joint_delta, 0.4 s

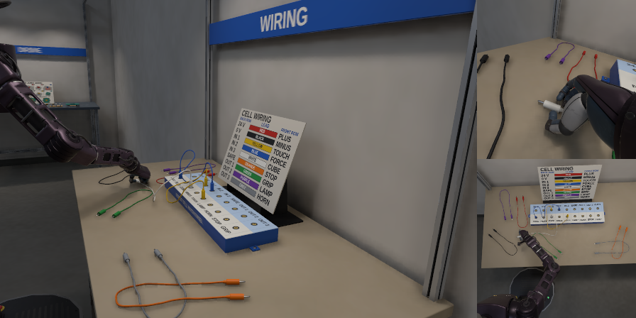R joints 35 25 -63 72 51 -28 36, 518 2 4, -11 51 -86, 98 21 0, 12, tips 14 22 91, 14 57 91, 5 36 62, -8 34 56, -18 33 50. Torso joints 782. Base. Camera 260 -1453 481, 44 86 -25, 90 -44 3

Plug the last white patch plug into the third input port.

R498488494474507517486501i500500500m500500500r500500500l500500500 B500500500
